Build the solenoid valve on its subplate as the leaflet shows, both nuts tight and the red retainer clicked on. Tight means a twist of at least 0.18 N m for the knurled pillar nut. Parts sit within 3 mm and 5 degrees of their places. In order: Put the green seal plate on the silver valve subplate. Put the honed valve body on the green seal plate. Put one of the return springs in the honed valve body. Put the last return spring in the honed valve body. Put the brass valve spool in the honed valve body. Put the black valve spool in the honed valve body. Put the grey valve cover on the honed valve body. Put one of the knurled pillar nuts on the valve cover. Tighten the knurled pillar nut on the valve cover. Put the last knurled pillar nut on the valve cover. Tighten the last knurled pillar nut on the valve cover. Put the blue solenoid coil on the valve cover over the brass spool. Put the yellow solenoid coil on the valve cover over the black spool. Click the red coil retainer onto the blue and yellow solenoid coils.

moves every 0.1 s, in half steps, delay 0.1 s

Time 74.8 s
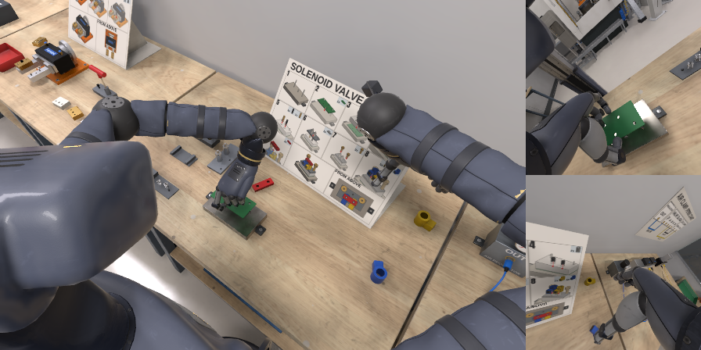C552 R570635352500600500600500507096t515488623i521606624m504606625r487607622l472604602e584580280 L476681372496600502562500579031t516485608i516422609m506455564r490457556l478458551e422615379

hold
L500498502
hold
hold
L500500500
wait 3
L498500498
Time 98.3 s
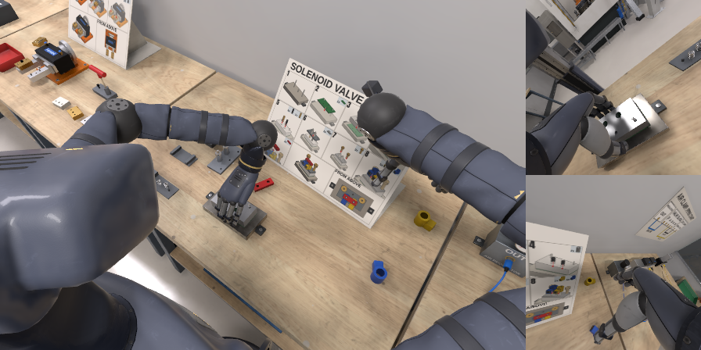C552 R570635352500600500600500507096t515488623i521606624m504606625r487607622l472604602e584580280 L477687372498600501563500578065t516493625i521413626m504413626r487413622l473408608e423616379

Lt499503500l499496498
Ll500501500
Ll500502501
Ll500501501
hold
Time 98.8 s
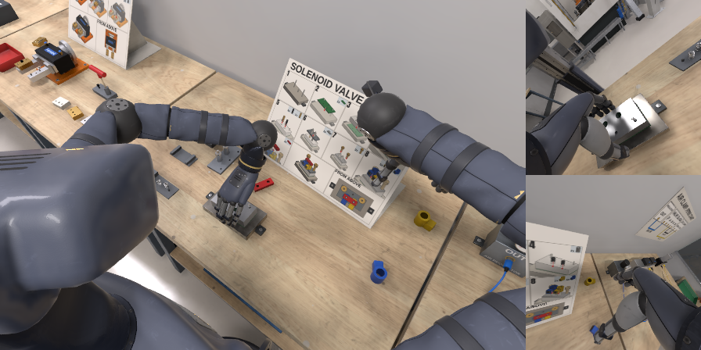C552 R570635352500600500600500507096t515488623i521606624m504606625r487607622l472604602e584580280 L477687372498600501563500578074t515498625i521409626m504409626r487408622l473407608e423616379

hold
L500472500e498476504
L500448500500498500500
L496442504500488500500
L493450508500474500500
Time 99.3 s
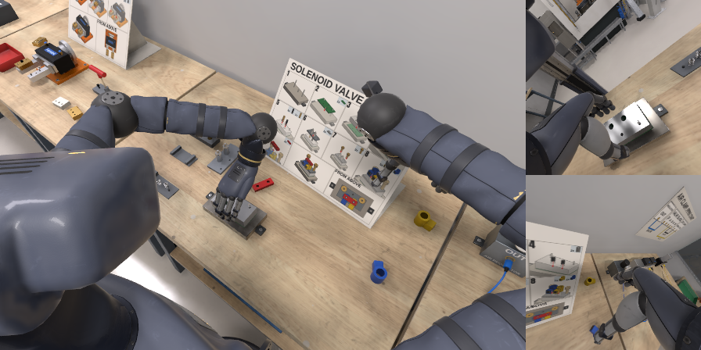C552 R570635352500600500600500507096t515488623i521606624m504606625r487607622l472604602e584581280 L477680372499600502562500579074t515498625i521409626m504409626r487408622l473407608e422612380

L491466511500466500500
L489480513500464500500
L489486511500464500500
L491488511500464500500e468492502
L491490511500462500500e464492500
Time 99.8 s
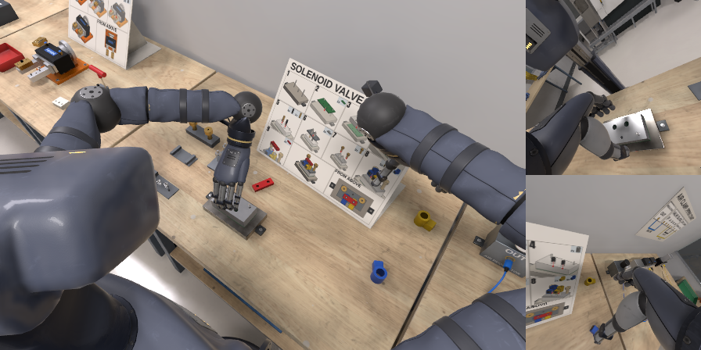C552 R570635353500600500600500507096t515488623i521606624m504606625r487607622l472604602e584580280 L474672375498600501533499594074t515498625i521409626m504409626r487408622l473407608e413609381

Re500498500 L491492511500462500500e464496500
L489496509500464498500e460500499
L489496511498464498500e462500499
L491494513500464500500
L489498511500464500500
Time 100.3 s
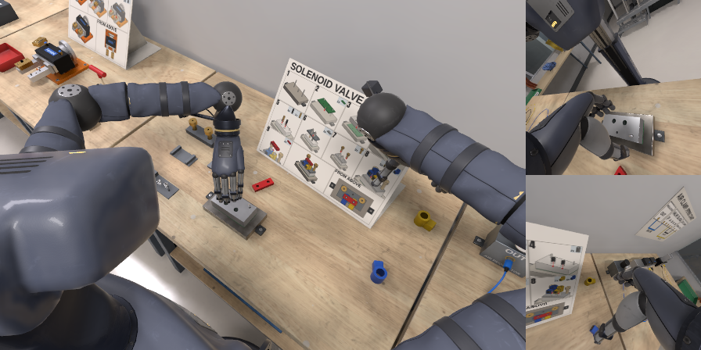C552 R570635352500600500600500507096t515488623i521606624m504606625r487607622l472604602e584580280 L471671378498600500498500600074t515498625i521409626m504409626r487408622l473407608e404608381

L491498509500464498500
L489502509500462500500
L489504511500462500500
L491504511500464498500
L491502511500464500500e464494492
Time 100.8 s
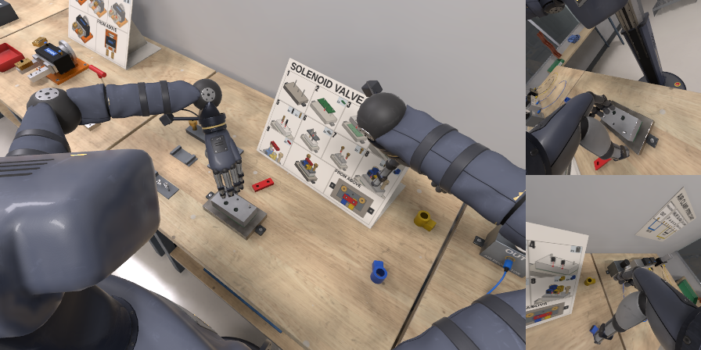C552 R570635352500600500600500507096t515488623i521606624m504606625r487607622l472604602e584581280 L469671381498600500463499593074t515498625i521409626m504409626r487408622l473407608e393609379

L491502511500464500500
L491504511500464498500
L489504511500464498500
L489502511500462500500
L489502509500462500500
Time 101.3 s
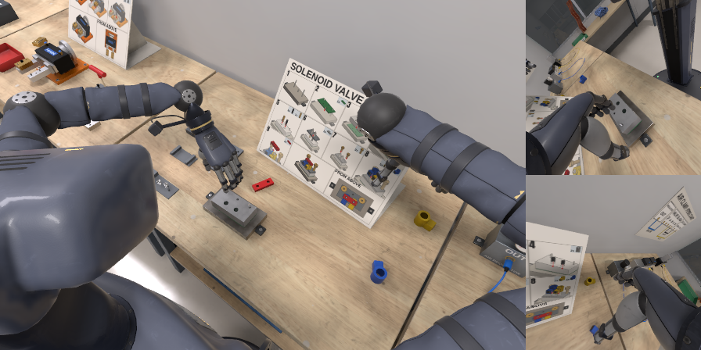C552 R570635352500600500600500507096t515488623i521606624m504606625r487607622l472604602e584580280 L466672384499600499433500575074t515498625i521409626m504409626r487408622l473407608e383608376

L489502511502464500500
L491504511502464500500e471492488
L491504511500464500500e473492488
L489504511500464498500e469490486
L491504511500462498500e473496486
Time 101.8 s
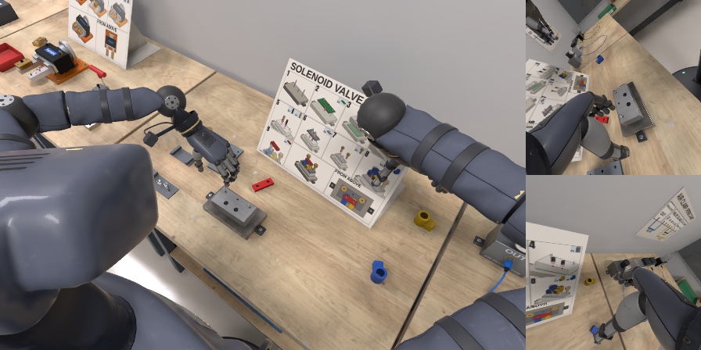C552 R570635352500600500600500507096t515488623i521606624m504606625r487607622l472604602e584580280 L464673387499600499412499547074t515498625i521409626m504409626r487408622l473407608e374607373

L491504509500462500500e473494486
L489506509500464500500
L489506511502464500500
L491508511502464500500
L491508511500464500500
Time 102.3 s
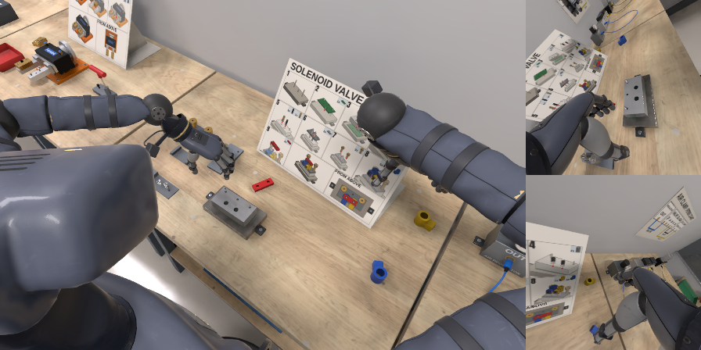C552 R570635352500600500600500507096t515488623i521606624m504606625r487607622l472604602e584580280 L461674390499600500401499513074t515498625i521409626m504409626r487408622l473407608e367606369

L491508511500462500500
L491508511500462500500
L491510509500464500500
L491512509502464500500
L489512509502462500500
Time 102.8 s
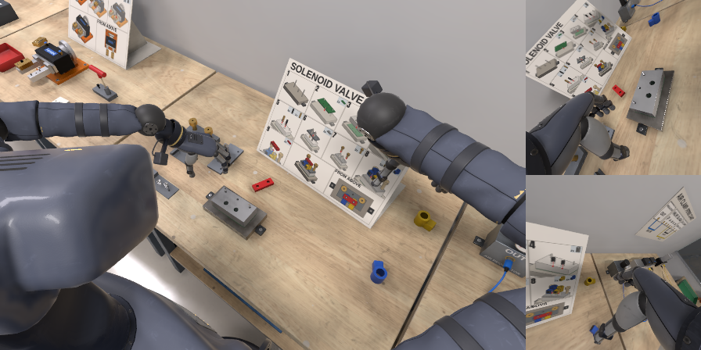C552 R570635352500600500600500507096t515488623i521606624m504606625r487607622l472604602e584580280 L458677393499600499402499478074t515498625i521409626m504409626r487408622l473407608e363605366

L489512511500462498500
L491514511500464500500e496502498
L491514509500466500500e504504500
L493514510500468500500
L493514508500474500500
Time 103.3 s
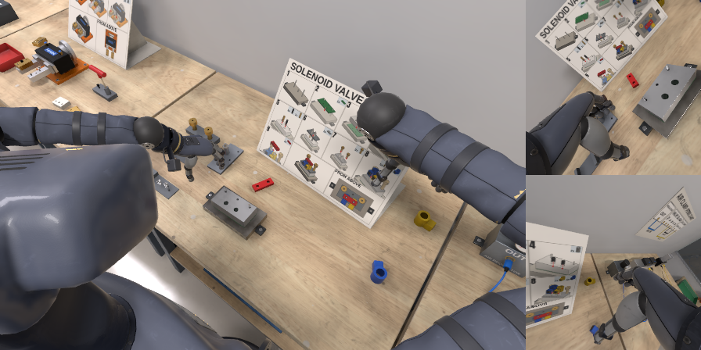C552 R570635352500600500600500507096t515488623i521606624m504606625r487607622l472604602e584580280 L456681396500600500416500446074t515498625i521409626m504409626r487408622l473407608e361606365

L496508506500482500500
L498504504500488500500
L500504502500494500500
hold
hold
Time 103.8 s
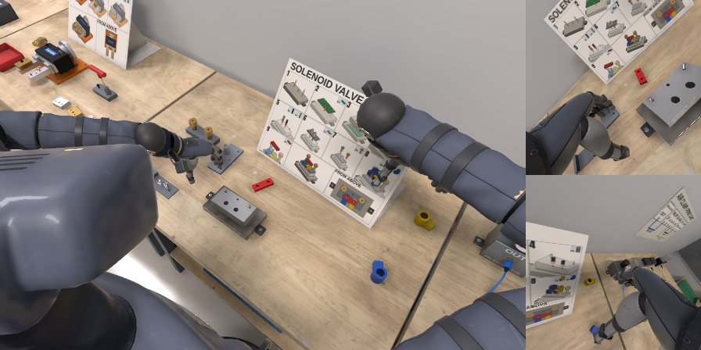C552 R570635352500600500600500507096t515488623i521606624m504606625r487607622l472604602e584580280 L455683398500600500423500436074t515498625i521409626m504409626r487408622l473407608e362608365

hold
B500500505
B500500519
L496500500 B500500537
R496498504 L494500500500498500500 B500500550
R494498504 B500500555
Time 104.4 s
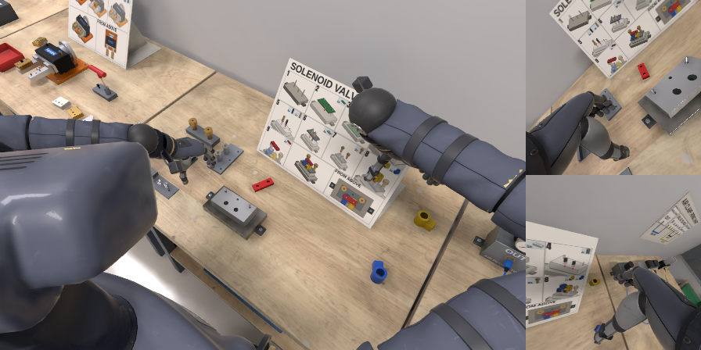C552 R565635359500600500599500513096t515488623i521606624m504606625r487607622l472604602e582580287 L447683397500600500427500432074t515498625i521409626m504409626r487408622l473407608e356608360

B500500551
R500500498 B500500538
B500500520
hold
R506502498 L506498500
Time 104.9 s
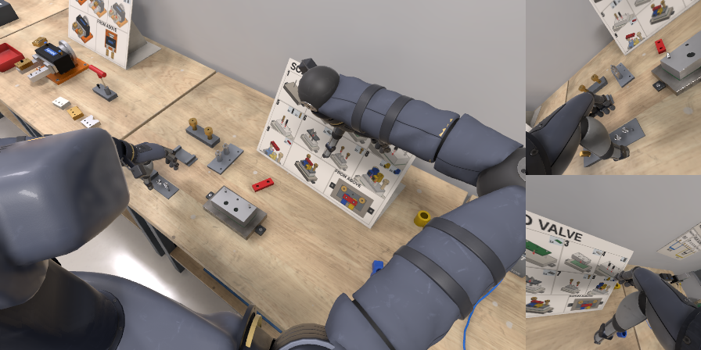C552 R546635375500600500596500528096t515488623i521606624m504606625r487607622l472604602e576580308 L424683395500600500439500420074t515498625i521409626m504409626r487408622l473407608e341608343

R504500498
hold
hold
L498500500
hold
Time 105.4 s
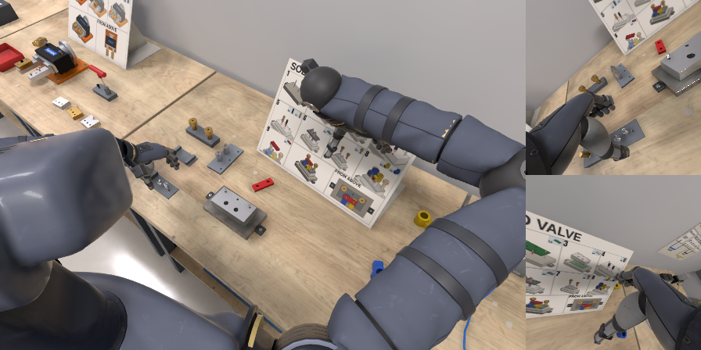C552 R547635375500600500596500528096t515488623i521606624m504606625r487607622l472604602e576580308 L425683395500600500439500421074t515498625i521409626m504409626r487408622l473407608e341608344

hold
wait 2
Lt500501500i500499500
Lt500504500i501495500m501496500r500509499l500503501
Lt500509499i502492500m502491500r500531488l502522502
Lt500512499i502491500m502488500r502549461l506549487
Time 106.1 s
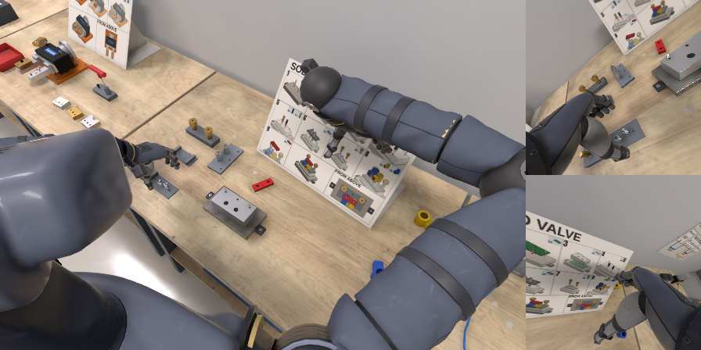C552 R547635375500600500596500528096t515488623i521606624m504606625r487607622l472604602e576580307 L425683395500600500439500421080t515501625i522405626m504406626r487415621l473410609e341608343

Lt500510498i501491498m502489499r503536453l506549461
Lr502515462l504526455
Lm500497500l500504469
hold
Lr500500498l500499496
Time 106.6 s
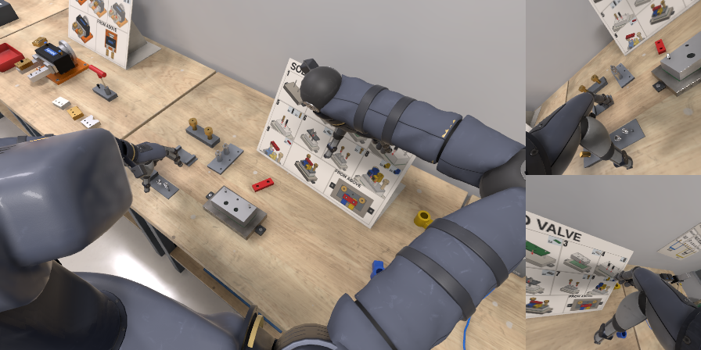C552 R547635375500600500596500528096t515488623i521606624m504606625r487607622l472604602e576580308 L425683395500600500439500421096t515512623i523394624m506393625r490460568l478462562e341608343

hold
L500496500t500488502i500512502m500507500r500500499
L498488500t500482502i500517502m500512500
L496488500500502500500t500484501i500515501m500512500
L496504500t500489500i500511500m500512500
L498514500t500488500i500510500m500512500
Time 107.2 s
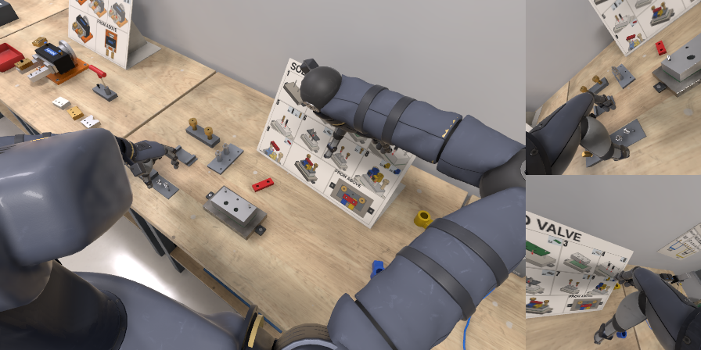C552 R547635375500600500596500528096t515488623i521606624m504606625r487607622l472604602e576580308 L425681395500600500439500421074t515496625i523410626m506404625r490460566l478461560e340607343

L500510500t500486500i500511500m500512500
Lt500488500i500511500m500512500
Lt500490500i500511500m500512500
Lt500498500i500506500m500512500
Lt500497500i500504500m500505500
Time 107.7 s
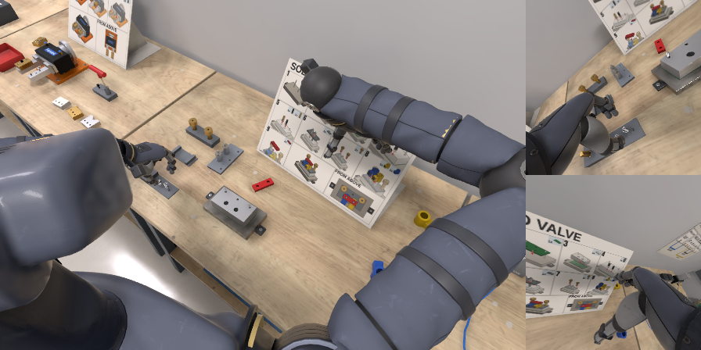C552 R547635375500600500596500528096t515488623i521606624m504606625r487607622l472604602e576580308 L425683395500600499439500421038t515478625i523428626m506424626r490460566l478461560e341608343

L500500500t500499499i500503499
Lt501487497i500507498m500505498r500500498l501500498
Lt500498499i500502499m500502499r500500499l501500499
L500508500t501491498i500504499m500506498r500500498l500499498
L500530500502500500500t499505501i500496501m500499501r500500501l500500501
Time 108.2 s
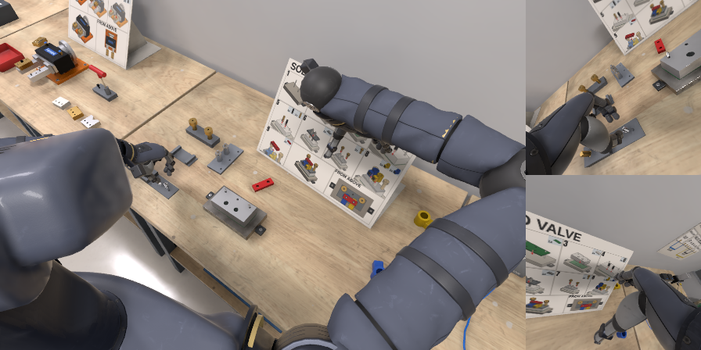C552 R547635375500600500596500528096t515488623i521606624m504606625r487607622l472604602e576580308 L425683395500600500439500421021t516470623i523435624m506433624r490460565l479461559e341608343

L498546500l500500501
L498542500
L498528502t500502501
L500514500
hold
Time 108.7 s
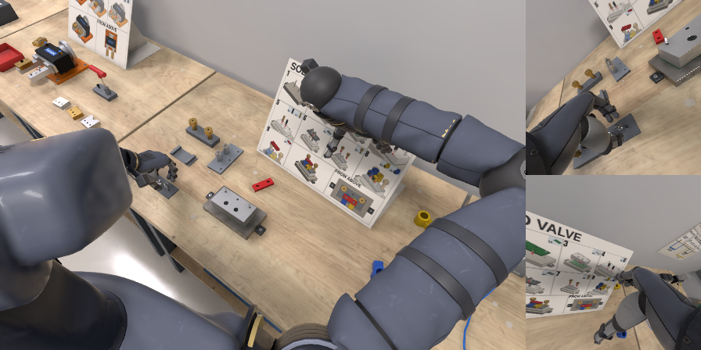C552 R547635375500600500596500528096t515488623i521606624m504606625r487607622l472604602e576580308 L424692395500600500439500421028t515475624i523432625m506432625r490460566l479461560e342612344

hold
Lt500497500i500502500m500502500
Lt500494500i500504500m500505500
Li500504500
Lt500495500i500504500m500505500
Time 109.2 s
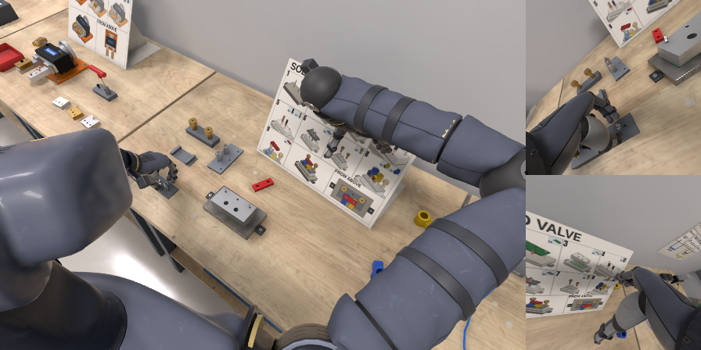C552 R547635375500600500596500528096t515488623i521606624m504606625r487607622l472604602e576580308 L424692395500600500439500421021t515471625i523434625m506435625r490460566l479461560e342612344

Lt500495500i500504500m500505500
Lt500496500i500504500m500505500
Lt500495500i500504500m500505500
Lt500495500i500505500m500505500
Lt500495500i500505500m500505500
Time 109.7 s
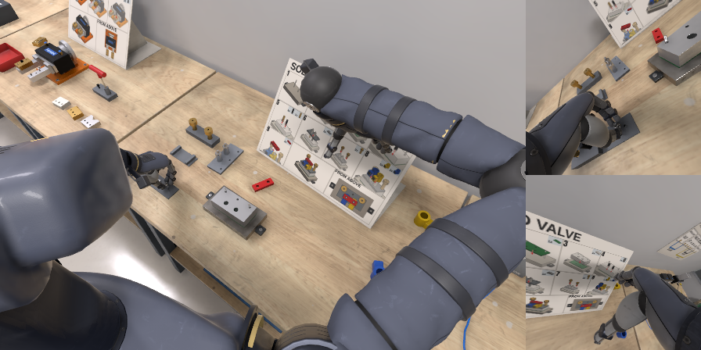C552 R547635375500600500596500528096t515488623i521606624m504606625r487607622l472604602e576580308 L424692395500600500439500421007t515464625i523441625m506443625r490460566l479461560e342612344

Li500505500m500505500
Lt500497499i500501499m500501499
Li500500499r500500499l500500499
Lr500500498l500500498
hold
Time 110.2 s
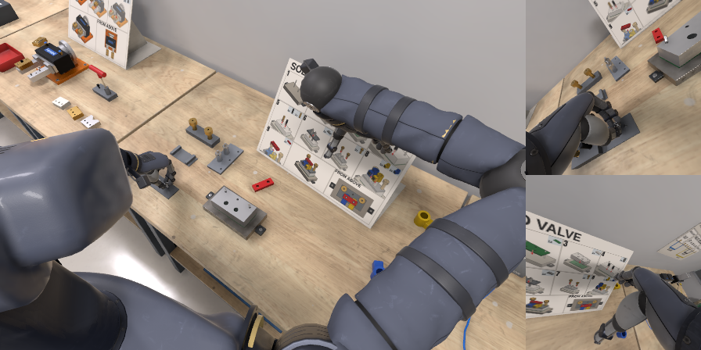C552 R547635375500600500596500528096t515488623i521606624m504606625r487607622l472604602e576580308 L424692395500600500439500421004t515462625i524442625m506445625r490460565l478461559e342612344

hold
L502478498
L508460497
L537458482e511488513
L568466466e532494532
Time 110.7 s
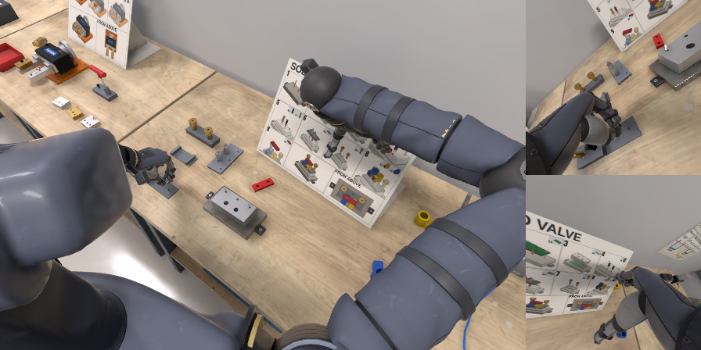C552 R547635375500600500596500528096t515488623i521606624m504606625r487607622l472604602e576580308 L426687394500600500439500421004t515462625i524442625m506445625r490460564l478461558e342611344

L587470460e547502543
L591472456e557502548
L591472454e561504548
L589472454e571500549
L589472456
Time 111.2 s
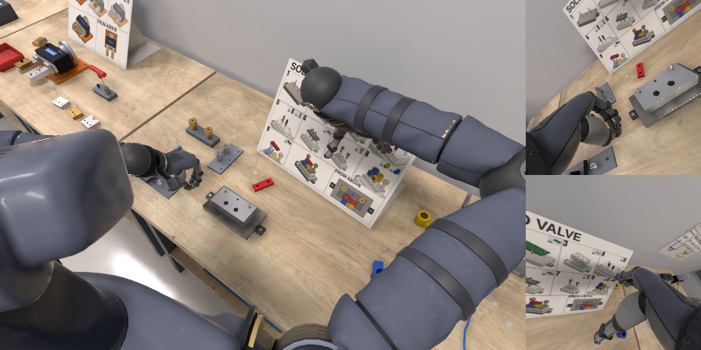C552 R547635375500600500596500528096t515488623i521606624m504606625r487607622l472604602e576580308 L450679383500600500439500421004t515462625i524442625m506445625r490460564l478461558e354611355

L587474458
L577488461
L562504468
L537516480e543510515
L515520491
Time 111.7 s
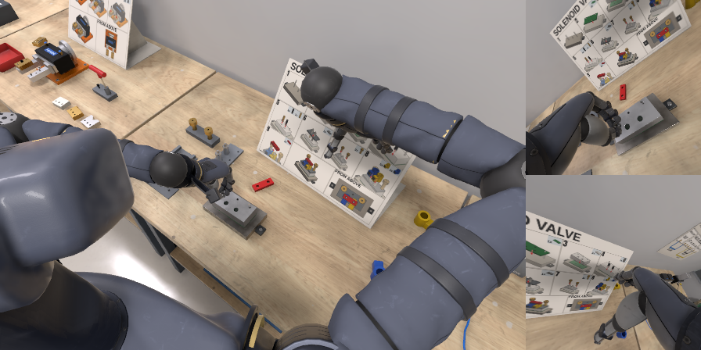C552 R547635375500600500596500528096t515488623i521606624m504606625r487607622l472604602e576580308 L470676373500600500439500421004t515462625i524442625m506445625r490460564l478461558e375612366

L504514498
hold
hold
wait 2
L498504496507498511500
L501508492515498521500
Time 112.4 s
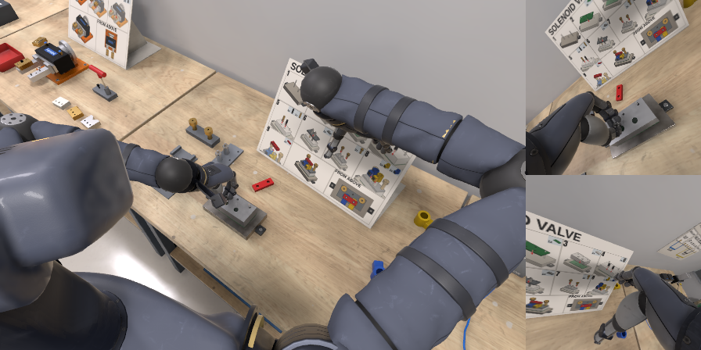C552 R547635375500600500596500528096t515488623i521606624m504606625r487607622l472604602e576580308 L471678373500600500439500421004t515462625i524442625m506445625r490460564l478461558e377614367

L505506492518500525500
L506504494520500525500
L506504496518500523500
L504506496517500521500
L500508496511500513500
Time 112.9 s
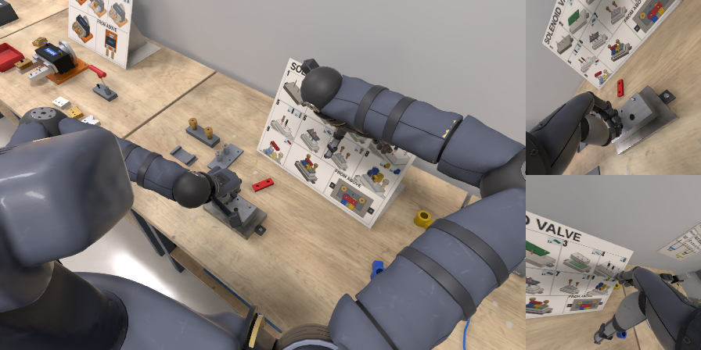C552 R547635375500600500596500528096t515488623i521606624m504606625r487607622l472604602e576580308 L472680372477596517439500421004t515462625i524442625m506445625r490460564l478461558e395613370

L500508498
L502506498e508496501
hold
L502504496
L504506496496502500500
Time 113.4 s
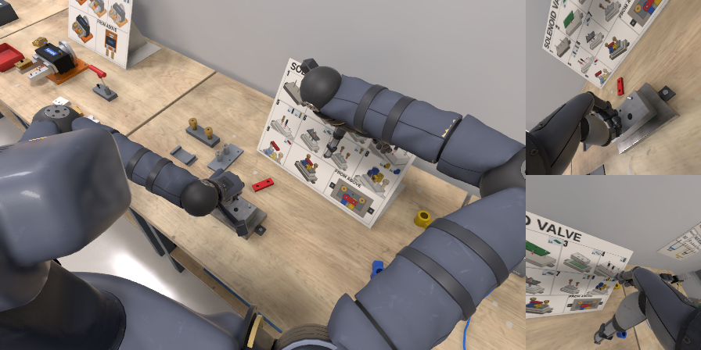C552 R547635375500600500596500528096t515488623i521606624m504606625r487607622l472604602e576580308 L472681371473594521439501421004t515462625i524442625m506445625r490460564l478461558e397612370

L500506498489502489500
L494504502483500479500
L490504505480500477500
L490504505480500475500
L490504505480500475500
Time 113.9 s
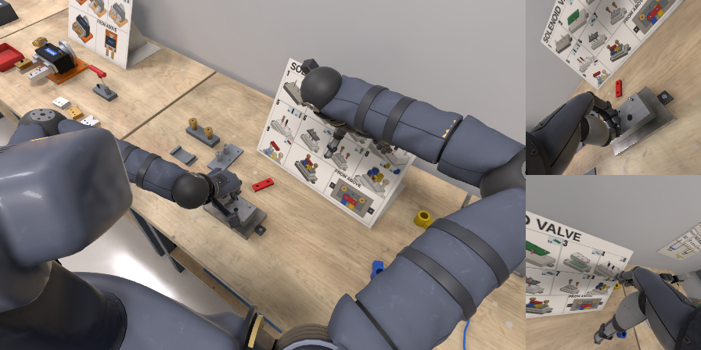C552 R547635375500600500596500528096t515488623i521606624m504606625r487607622l472604602e576580308 L472681371485598511439500421004t515462625i524443625m506445625r490460564l478461558e388614369

L492504505481500479500
L494502504489500487500
hold
hold
hold
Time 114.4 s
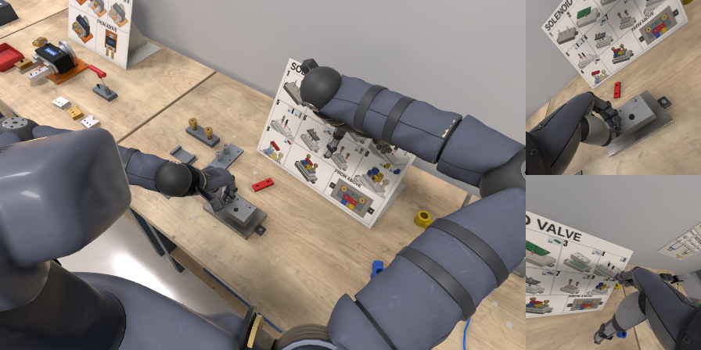C552 R547635375500600500596500528096t515488623i521606624m504606625r487607622l472604602e576580308 L471682372500600500439500421004t515462625i524442625m506445625r490460564l478461558e377616366

Lt500499500m500501500
L500502502t500501500i500499500m500499500
Lt500502500i500497500m500498500
L500502500t500504500i500496500m500496500
Lt500505500i500496500m500495500
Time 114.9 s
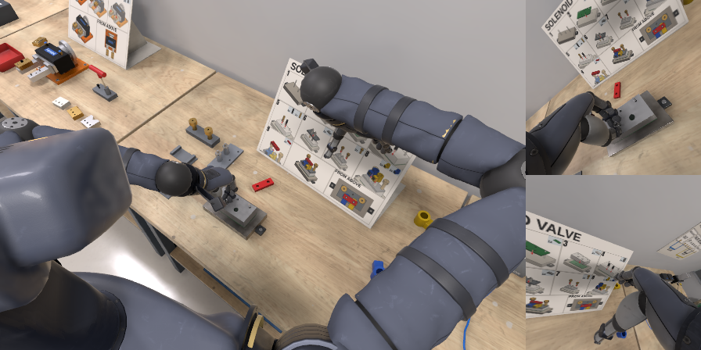C552 R547635375500600500596500528096t515488623i521606624m504606625r487607622l472604602e576580308 L471682372500600499439500421007t516463624i524440625m506443625r490460564l478461558e377616366

Lt500510500i500496500m500494500r500500501l500500501
Lt500510500m500495500
Li500497500r500500502
Lt500501500l501500501
Lt500498500m501498500
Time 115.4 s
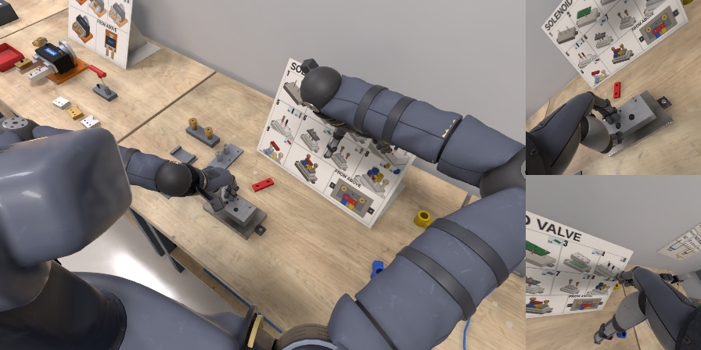C552 R547635375500600500596500528096t515488623i521606624m504606625r487607622l472604602e576580308 L471682372500600499439500421022t515473624i524436625m506437625r490460565l478461559e377616366

hold
Li500499501
hold
Lm500500501
hold
Lm499501500
Lt500503500i500496500m499498500
L498484502i499494500m500496500
L494460504500504500500t500503500i499494500e488466501
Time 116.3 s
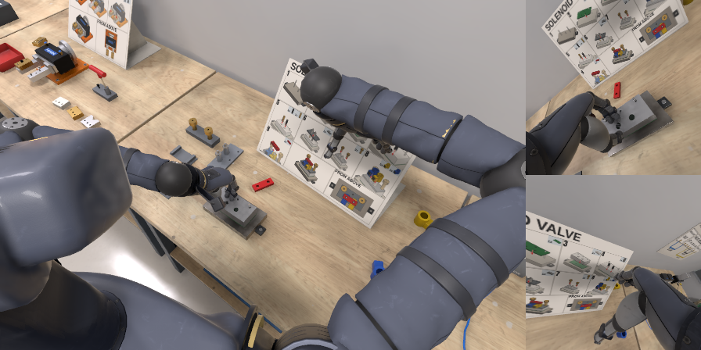C552 R547635375500600500596500528096t515488623i521606624m504606625r487607622l472604602e576580308 L471681372500600499439500421024t515473624i524433626m506434625r490460566l479461559e377615366

L479458511500516500500i500499500
L463472520500528500500i501502500
L452482525500534500500
L448486527500536500500
L448488529500536500500
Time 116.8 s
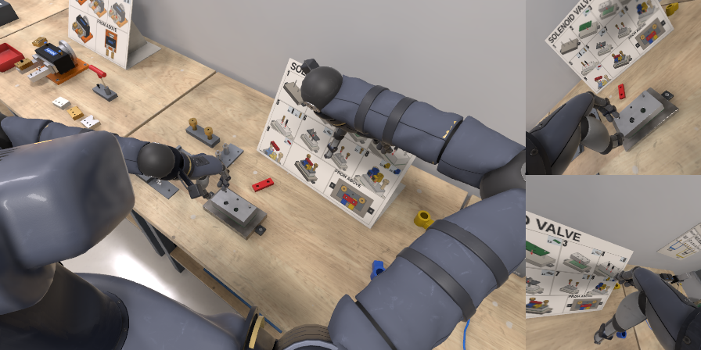C552 R547635375500600500596500528096t515488623i521606624m504606625r487607622l472604602e576580307 L464674376500600500426500433029t515474624i524431626m507431626r490460566l479461559e366608362

L446490530500536500500
L436494534500534500500
Re502500500 L423498539500532500500e449482460
L413508540500528500500e453494461
L411516542500522500500e455508461
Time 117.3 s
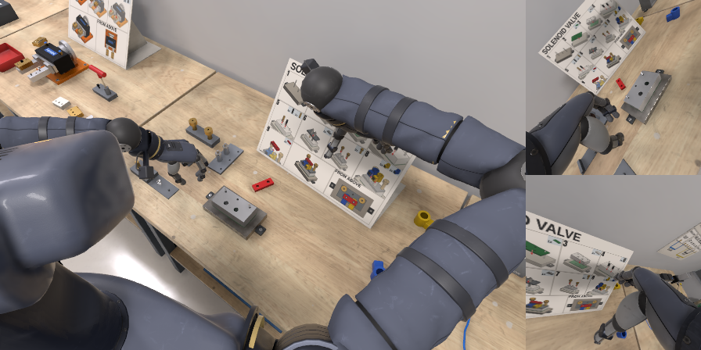C552 R547635375500600500596500528096t515488623i521606624m504606625r487607622l472604602e576580307 L446672385500600500408500461028t515474624i524431626m507431626r490460566l479461559e350602352

L411522542500518500500e462518465
L413522540500516500500
L426526533500514500500
L444528526500510500500
L467530516500506502500
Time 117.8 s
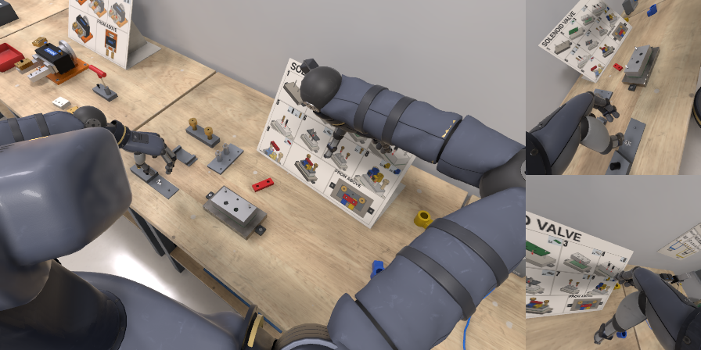C552 R547635375500600500596500528096t515488623i521606624m504606625r487607622l472604602e576580308 L423677395501600500403501476028t515474624i524431626m507431626r490460566l479461559e341606343

L488528505
L500518500
hold
hold
hold
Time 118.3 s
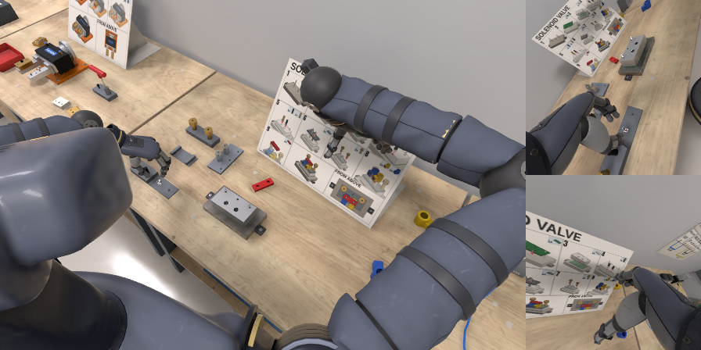C552 R547635375500600500596500528096t515488623i521606624m504606625r487607622l472604602e576580308 L418683397500600500402500479028t515474624i524431626m507431626r490460566l479461559e341609343

hold
L500522500
L502544500502500500500
L502546500
L500532502e509510509
L500516502e504498504
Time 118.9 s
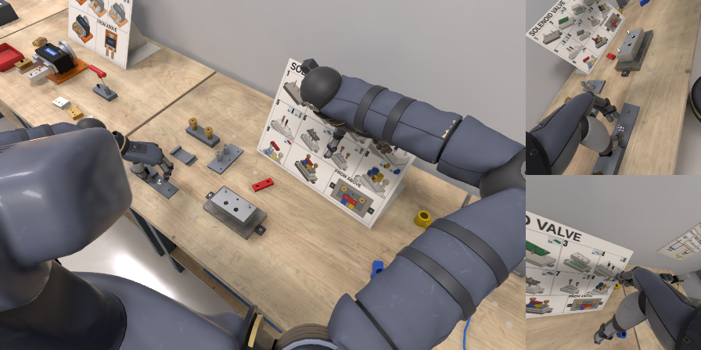C552 R547635375500600500596500528096t515488623i521606624m504606625r487607622l472604602e576580308 L419690398500600500402500479028t515474624i524431626m507431626r490460566l479461559e342611344

L500506498
L500500498
hold
Lt500496500i500505500m500505500
Li500506500m500506500
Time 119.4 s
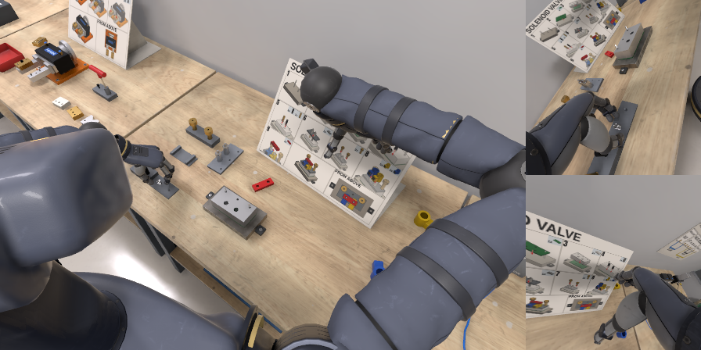C552 R547635375500600500596500528096t515488623i521606624m504606625r487607622l472604602e576580308 L419692398500600500402500479028t515474624i524432626m507431626r490460566l479461559e343611345

Lt500496500i500506500m500506500
Lt500496500i500506500m500506500
Li500506500m500506500
Lt499496500i500506499m500506499
Lt499496500i500507499m500506499
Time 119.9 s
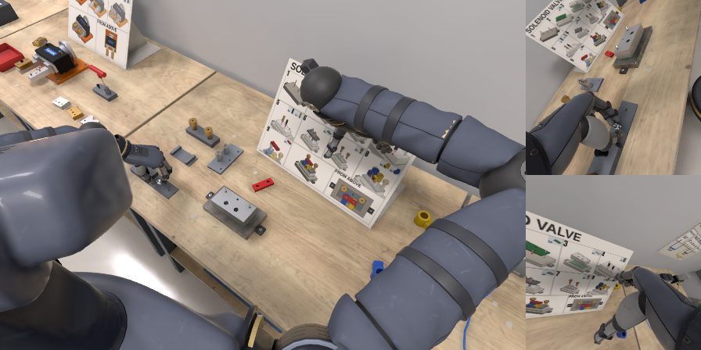C552 R547635375500600500596500528096t515488623i521606624m504606625r487607622l472604602e576580308 L419692398500600500402500479012t516468624i524442626m507442626r490460566l479461559e343611345

Lt500496500m500505500
Lt500496500i500504500m500505500
Lt500498500i499500500m500500499
Lt500498499r500500499l500500499
Lr500500498
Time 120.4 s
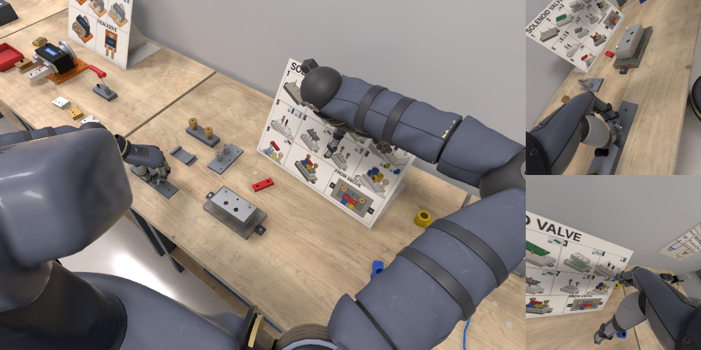C552 R547635375500600500596500528096t515488623i521606624m504606625r487607622l472604602e576580308 L419692398500600500402500479005t515466625i524446626m507446625r490460566l479461559e343611345

Lt501498499l500500498
Li500501499r500500498
hold
L500496500t500499500
L502478498
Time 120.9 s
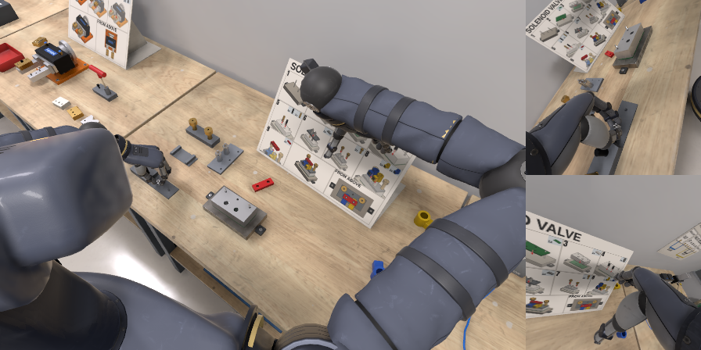C552 R547635375500600500596500528096t515488623i521606624m504606625r487607622l472604602e576580308 L419692398500600500402500479005t515465624i524445625m507445625r490460563l479461557e343611345

L510460495
L540458479500498500500
L571462463500494500500
L589466454500492500500e526474528
L593468452500492500500e536472534
